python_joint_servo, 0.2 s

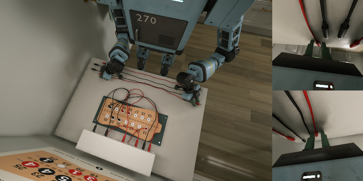R joints -5 -1 -14 115 -46 -103 84, 280 -308 16, 9 -65 -75, 99 14 0, 22. L joints -1 31 -31 121 -20 -105 98, 285 343 16, 28 61 -75, -91 42 0, 26. Torso joints 519. Base. Camera 580 85 836, -30 -14 -94, -31 95 -5
right.servo_j([-0.085, -0.017, -0.238, 2.006, -0.807, -1.799, 1.466])
right.gripper.move(0.022)
left.servo_j([-0.019, 0.538, -0.548, 2.111, -0.354, -1.839, 1.704])
left.gripper.move(0.026)
torso.move(0.519)
base.move(0.000, 0.000, 0.000)

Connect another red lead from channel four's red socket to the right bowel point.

right.servo_j([-0.085, -0.016, -0.235, 1.998, -0.799, -1.794, 1.468])
left.servo_j([-0.015, 0.555, -0.552, 2.114, -0.336, -1.843, 1.712])
